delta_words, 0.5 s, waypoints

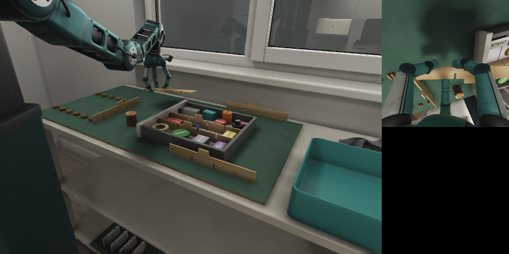R -143 306 1031, 10 98 -17, 27 -19 -94, 39, tips 0 -24 151, 22 13 151, -29 17 153. Base. Camera 407, 0 43 90, 100 -1 0

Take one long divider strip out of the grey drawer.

R left 35 down 40 away 23 cw 3 tipright 3 close 16t499504498i491502497m517490494 B500500500
